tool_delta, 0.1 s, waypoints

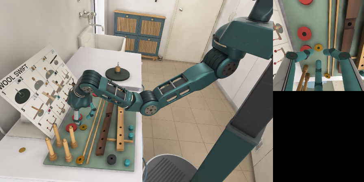R -184 547 509, 0 100 0, 82 0 -57, 33, tips 0 -25 153, 21 12 152, -21 12 152. Base. Camera 621, 7 58 81, 99 -12 0

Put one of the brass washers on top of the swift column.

R500501539499500501501t500501500i499500500m501500500 B500500500
